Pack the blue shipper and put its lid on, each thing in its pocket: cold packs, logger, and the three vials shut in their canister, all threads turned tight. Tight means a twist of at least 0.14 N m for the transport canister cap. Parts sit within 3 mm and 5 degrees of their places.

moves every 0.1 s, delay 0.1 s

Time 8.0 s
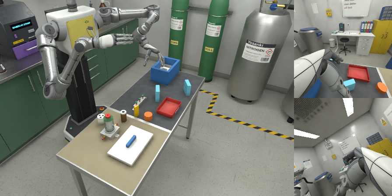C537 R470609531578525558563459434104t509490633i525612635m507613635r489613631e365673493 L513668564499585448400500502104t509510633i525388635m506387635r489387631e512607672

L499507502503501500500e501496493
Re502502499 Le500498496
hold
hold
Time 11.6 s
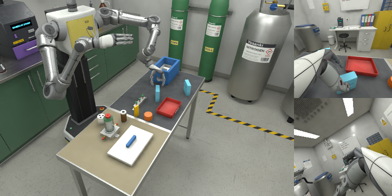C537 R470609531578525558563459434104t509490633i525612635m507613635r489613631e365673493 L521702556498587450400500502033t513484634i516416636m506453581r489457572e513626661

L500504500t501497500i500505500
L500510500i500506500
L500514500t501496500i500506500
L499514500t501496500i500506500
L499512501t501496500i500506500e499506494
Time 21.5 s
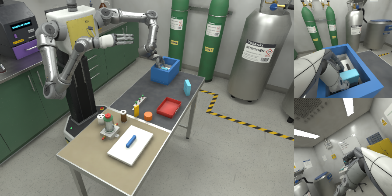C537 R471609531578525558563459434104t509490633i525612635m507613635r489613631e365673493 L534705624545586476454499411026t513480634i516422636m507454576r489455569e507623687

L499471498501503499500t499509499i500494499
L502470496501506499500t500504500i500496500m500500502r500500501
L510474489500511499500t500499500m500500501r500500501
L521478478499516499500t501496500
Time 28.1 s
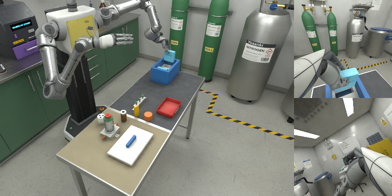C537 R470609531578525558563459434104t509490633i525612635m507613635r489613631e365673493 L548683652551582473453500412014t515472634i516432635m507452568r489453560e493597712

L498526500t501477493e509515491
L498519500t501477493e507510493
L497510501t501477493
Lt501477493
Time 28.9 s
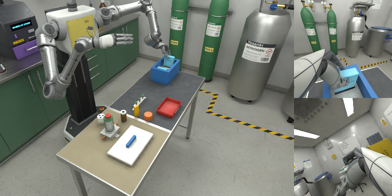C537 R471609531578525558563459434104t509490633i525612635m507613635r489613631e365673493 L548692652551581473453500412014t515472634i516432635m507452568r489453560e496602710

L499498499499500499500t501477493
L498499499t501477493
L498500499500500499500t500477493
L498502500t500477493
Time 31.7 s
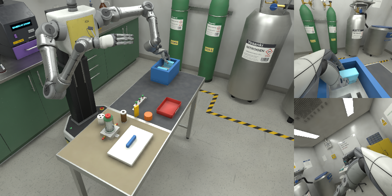C537 R471609531578525558563459434104t509490633i525612635m507613635r489613631e365673493 L548704651552581473453500412014t515472634i516432635m507452568r489453560e499610706

Lt499477493
Lt499477493
Lt499477493
L497498501499500499500t499477493
L497499502498500498500t499477493
L496501502t499477493
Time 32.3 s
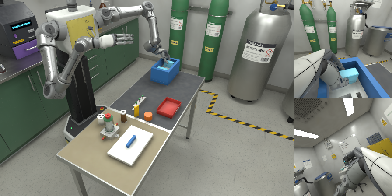C537 R471609531578525558563459434104t509490633i525612635m507613635r489613631e365673493 L548704651553580472453500412014t515472634i516432635m507452568r489453560e499610706

L496503500t499477493
L498498500500500500500t499477493
L498498502t499477493
Lt499477493
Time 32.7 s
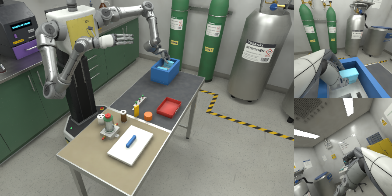C537 R471609531578525558563459434104t509490633i525612635m507613635r489613631e365673493 L548704651553580472453500412014t515472634i516432635m507452568r489453560e499610706

Lt499477493
Lt499477493
L497498501499500499500t499477493
Lt499477493
L497499503498500499500t499477493
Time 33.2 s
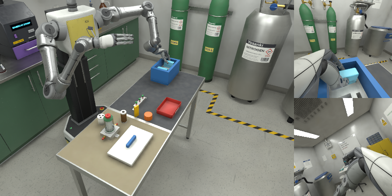C537 R471609531578525558563459434104t509490633i525612635m507613635r489613631e365673493 L548704651553580472453500412014t515472634i516432635m507452568r489453560e499610706

L496500504498499498500t499477493
L495502503t499477493
L495504502t499477493
L495505501t499477493
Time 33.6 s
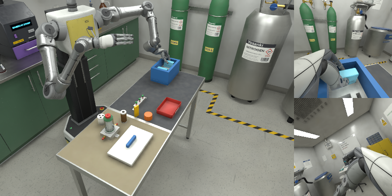C537 R470609531578525558563459434104t509490633i525612635m507613635r489613631e365673493 L548704651554579471453500412014t515472634i516432635m507452568r489453559e499610706

L499498501500500500500t499477493
L499497501t499477493
Lt502477493
Lt502477493
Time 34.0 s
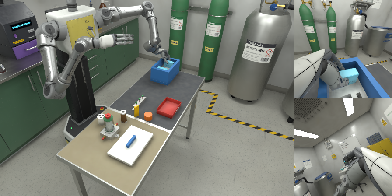C537 R471609531578525558563459434104t509490633i525612635m507613635r489613631e365673493 L548704651553580472453500412014t515472634i516432635m507452568r489453560e499610706

Lt502477493
Lt502477493
L498499501498500498500t502477493
L497500502497500498500t502477493
L496501503497499498500t502477493
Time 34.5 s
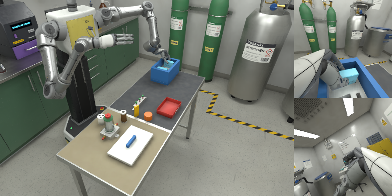C537 R470609531578525558563459434104t509490633i525612635m507613635r489613631e365673493 L548704651554579470453499412014t515472634i516432635m507452568r489453560e498610707

L496502502t502477493
L496504501t502477493
L499498500500500500500t502477493
L497498501499500499500t502477493
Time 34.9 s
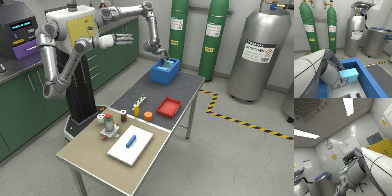C537 R470609531578525558563459434104t509490633i525612635m507613635r489613631e365673493 L548704651554579471453499412014t515472634i516432635m507452568r489453560e499610707

Lt502477493
Lt502477493
Lt502477493
Lt502477493
Lt502477493
L495499501498499499500t502477493
L494500502496499498500t502477493
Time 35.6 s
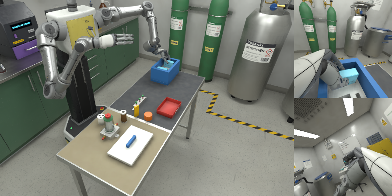C537 R471609531578525558563459434104t509490633i525612635m507613635r489613631e365673493 L548704651555578470453499412014t515472634i516432635m507452568r489453560e498610707

L494502502t502477493
L493504501t502478493
L493506500t502478493
L499498501500500500500t502477493
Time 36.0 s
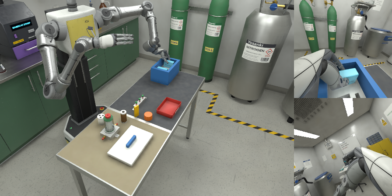C537 R470609531578525558563459434104t509490633i525612635m507613635r489613631e365673493 L548704651556577469453498412014t515472634i516432635m507452568r489453560e498610707

Lt502478493
Lt502477493
Lt502477493
Lt502477493
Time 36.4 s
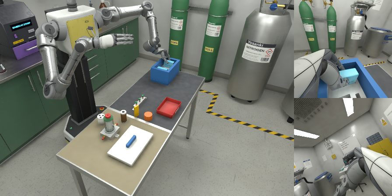C537 R471609531578525558563459434104t509490633i525612635m507613635r489613631e365673493 L548704651555577469453498412014t515472634i516432635m507452568r489453560e498610708

Lt502477493
L498499500500500501500t501481495i503518494
L498498500502500504500t501483496i502516495
L499498499503500506500t501485497i502514496
L499499499503500508500t501486497i502513496
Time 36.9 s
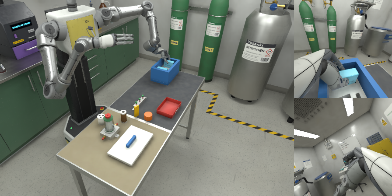C537 R471609531578525558563459434104t509490633i525612635m507613635r489613631e365673493 L548704651552580471453498412014t515473634i516432635m507452568r489453560e498609707

L499499499503500508500t501487497i502512497
L500499499503500507500t501488497i502511497
L500501499503500505500t501488497
L499502499t501489497
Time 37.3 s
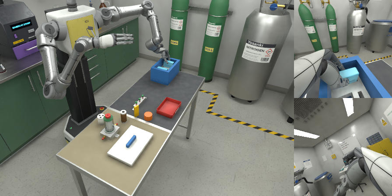C537 R470609531578525558563459434104t509490633i525612635m507613635r489613631e365673493 L548705651543587475454498411015t515473634i517432636m507452568r489453560e499609706

L499502500t501489498i501510497
Lt501489498
Lt501489498
L499501500t501489497
Lt501489497
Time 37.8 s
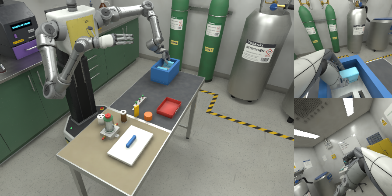C537 R470609531578525558563459434104t509490633i525612635m507613635r489613631e365673493 L548705651543587476454499411015t515473634i517432635m507452568r489453560e499609706

L499501499t501494499i501505499
L498501498t500499500i500501500
L498501497t500501500i500499500
hold
Lt500502500i500500499
hold
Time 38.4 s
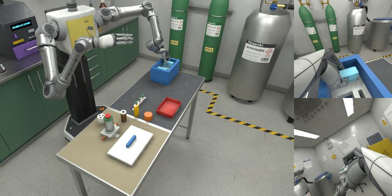C537 R470609531578525558563459434104t509490633i525612635m507613635r489613631e365673493 L547705651543587476454499411017t515474634i517429636m507452568r489453560e500609705

Lt499505500i500497500
Li500492500m500501505r500502505
Lt500502500i500491500m500502508r500503507
Lt500499500m500501509r500503507
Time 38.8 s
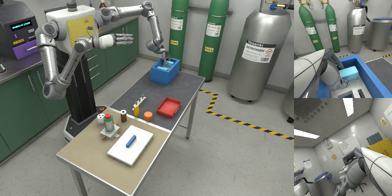C537 R470609531578525558563459434104t509490633i525612635m507613635r489613631e365673493 L547705650543587476454498411022t514478634i517427635m507453571r489454563e500610705

R495500495500501502500 L500493501t500499500i499491500m499500507r500501506
R488501484499504505500 L500479502t500503500i500487500m499500502r500500503
R479504472498508508500 L499469500t499507500i500483499m500500502r500500503
R471511462498511513500 L495469495500502500500t499508500i500484499
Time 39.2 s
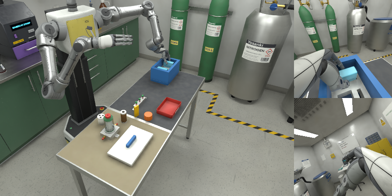C537 R468610526579529555562461432104t509490633i525612635m507613635r489613631e360670489 L547701650542587476454498411028t514479634i516417635m506453578r489456570e498606707

R468520456498513517500e465484482 L489473481500503500500t499505500i500496500
R469527456498514518500 L483478464500503500500i500504501m500499501
R473533458498514519500 L478483451500503500500
R475538460499513519500 L475488443500504500500e522515459
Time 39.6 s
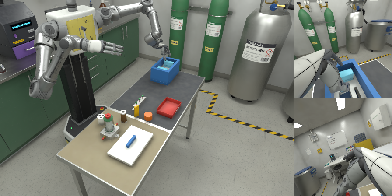C537 R456619508578548539556473422104t509490633i525612635m507613635r489613631e344664483 L542690640541587474450498413037t513485634i516410635m507453580r489456571e501605702

R476541463500512519500 L473490440500504500500
R476544465500511518500e472495499 L472492439500503500500i500501500
R477545467500510517500e474498502 L472494439500503499500
R479547468500509515500e476500504 L472496439500503499500e516516437
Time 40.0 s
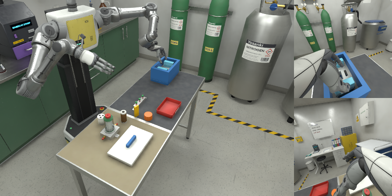C537 R446638492569568526547486413104t509490633i525612635m506613635r489613631e332662482 L532686615540587473446498416037t513485634i517413635m507453580r489456571e510613681

R480548469500508514500e476502505 L471497439500503500500e513501429
R481550470501507513500e478504506 L471498439500503500500e508487422
R481549472501506511500e480505508 L472498440500503500500e502477419
R482548475501504509500e482506509 L472499440500503500500e494474418
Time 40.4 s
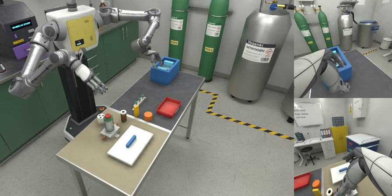C537 R438659478557580520539495408104t509490633i525612635m507613635r489613631e321663485 L521686589540587471443499418036t513485634i517413635m507453580r489456571e514609650

R485540479501503507500e486506508 L472499441500503500500e487480423
R489531485500503505500e491505506 L472500441500503500500e482485427
R494518492500502503500e496504504 L472502441500503501500e478495435
R497507497 L473502441499503500500e476504441
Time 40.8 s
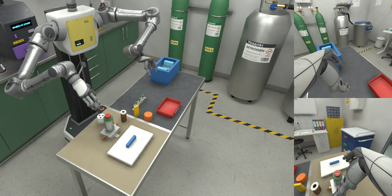C537 R432675470550584519536500407104t509490633i525612635m506613635r489613631e316665488 L509686564539587470439500420036t513485634i517413635m507453580r489456571e507603619

L473504442499504500500
L472505441499504500500
L472506441499504500500
R500499502 L472508442499504500500
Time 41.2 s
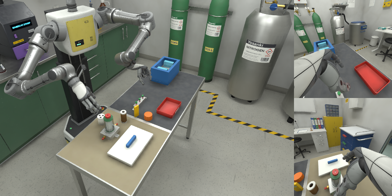C537 R432676469550585519535500406104t509490633i525612635m507613635r489613631e316666488 L498688538538587468436500423036t513485634i517413635m507453580r489456571e495608597

L473511443499504500500
L474514444499504500500
L478518452499504500500
L483521464499504500500
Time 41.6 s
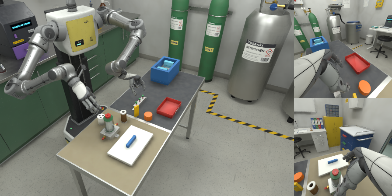C537 R432676469550585519535500406104t509490633i525612635m507613635r489613631e316666488 L487694514536587467433500426036t513485634i517413635m507453580r489456571e479615580

L490523479499504500500
L496522492
L500517500
L501508502
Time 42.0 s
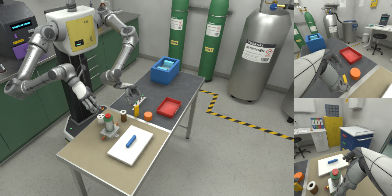C537 R432676469550585519535500406104t509490633i525612635m507613635r489613631e316666488 L483703505535587466430500429036t513485634i517413635m507453580r489456571e472622575

L501501502
hold
hold
hold
hold
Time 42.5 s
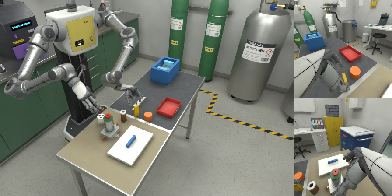C537 R432676469550585519535500406104t509490633i525612635m507613635r489613631e316666488 L484704505535587465430499429036t513485634i517413635m507453580r489456571e472622575

R500498503 L501499503
hold
R500498502
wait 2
L500505502t500499500i500503500
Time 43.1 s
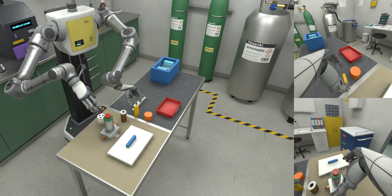C537 R432676470550585519535500406104t509490633i525612635m507613635r489613631e316666488 L484704505535587465430499429036t513485634i517413635m507453580r489456571e473622576

L500511503499501499500t501498500i500505500
L500515503i500505500
L500514502t501497500i500505500
L500510502i500505500
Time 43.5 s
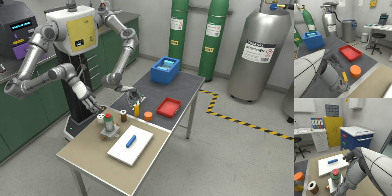C537 R432676470550585519535500406104t509490633i525612635m507613635r489613631e316666488 L484709506535586464429500430032t513484634i517418636m507453580r489456571e471626576

L500507502t501497500i500505500
L500504502500500500500t501497500i500505500
Lt501496500i500505500
Lt501496500i500505500
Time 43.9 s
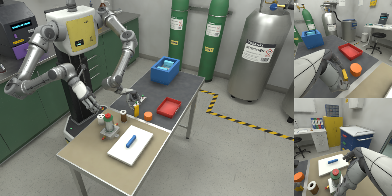C537 R432676470550585519535500406104t509490633i525612635m507613635r489613631e316666488 L484712506535586464429500430025t514480634i517424636m507453580r489456571e471627576

Lt501496500i500505500
Lt501496500i500505500
L500496501i500504499
L500484502t501490498i501510497m500500498r500500498
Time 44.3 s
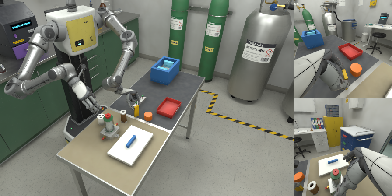C537 R432676470550585519535500406104t509490633i525612635m507613635r489613631e316666488 L484712506535586464429500430021t514477634i517428636m507453580r489456571e471627576

L501470504500499500500t501482496i502517495m500500496r500500497
L505457512500498500500t502479495i503519494r500500497
L510450522500497500500t502479495i503520494m500500497r500500497
L517450534500497500500t502479495m500500497r500500497e533466524
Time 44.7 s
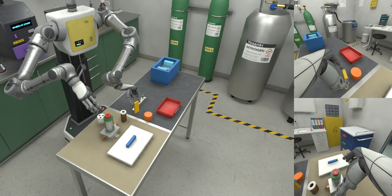C537 R432676470550585519535500406104t509490633i525612635m507613635r489613631e316666488 L485699509536586465430500428018t514476634i517429635m507453576r489456568e478615579

L522455542500496500500t501479495m500500497r500500497e537470531
L525463548500496500500t501479495m500500497r500500497e533466533
L526469551501496500500t501479495m500500497r500499497e529463535
L527473553501496500500t501479495m500500497r500499497e528468539
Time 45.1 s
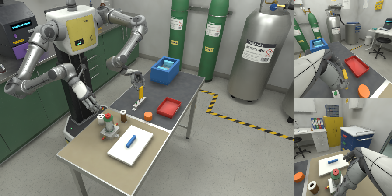C537 R432676470550585519535500406104t509490633i525612635m507613635r489613631e316666488 L494682526538586465433499426018t514476634i517429635m507452573r489456564e493600594

L528477556501496500500t501479495m500500497
L529481558501496500500t501479495m500500497r500499498
L529483558501496500500t501479495m500499498
L529486558501496500500t501479495m500499498r500499499
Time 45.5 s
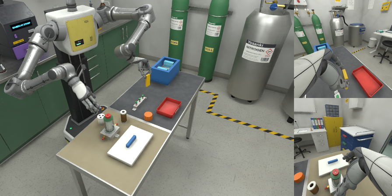C537 R432676470550585519535500406104t509490633i525612635m507613635r489613631e316665488 L506673549539586467437499422019t514476634i517429635m507452569r489455561e504591614

L529488558501496500500t501479495r500499499
L530490558501496500500t501479495
L530491559501496500500t501479495
L530493559501496500500t501479495
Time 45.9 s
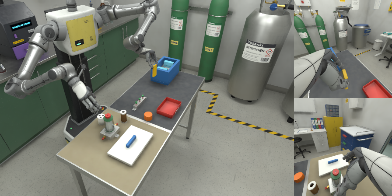C537 R432676470550585519535500406104t509490633i525612635m507613635r489613631e316665488 L518668572541586469441499420019t514476634i517429635m507451567r489454560e510585638

L530495559501496500500t501479495
L529497559501496500500t501479495
L529499559500496500500t501479495
L529500558500496500500t501479495e493495556
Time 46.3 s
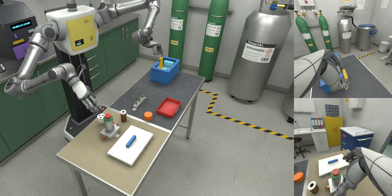C537 R432676470550585519535500406104t509490633i525612635m507613635r489613631e316665488 L530667597542586472445500417019t514476634i517429635m507451567r489454560e510583664

L529502558500496500500t501479495e490500554
L528505557501496500500t501479495e489505551
L527510555501496500500t501479495e488506546
L522514546500496499500t501479495
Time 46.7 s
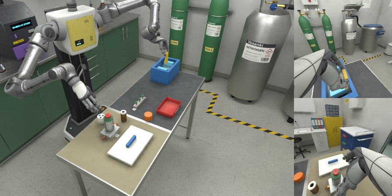C537 R432676470550585519535500406104t509490633i525612635m507613635r489613631e316665488 L542669620543587474449500414019t514476634i517429635m507451567r489454560e505583686

L516517535500496499500t501479495
L509517519500497500500t501479495
L503517508500498500500t501479495
L500510502t501479495
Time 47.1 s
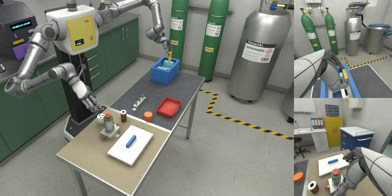C537 R432676470550585519535500406104t509490633i525612635m507613635r489613631e316665488 L548676633544587476453499412019t514476634i517429635m507451567r489454560e503586691

Lt501479495
Lt501479495
L498499500t501479495
L499501500t501479495
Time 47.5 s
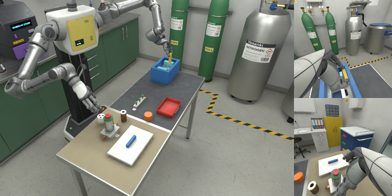C537 R432676470550585519535500406104t509490633i525612635m507613635r489613631e316665488 L548678633544586477454500411019t514476634i517429635m507451567r489454560e504587691

L499509500501498500500t501479495
L498518500501497500500t501479495
L498526500501498500500t501479495
L499530500501498500500t501479495
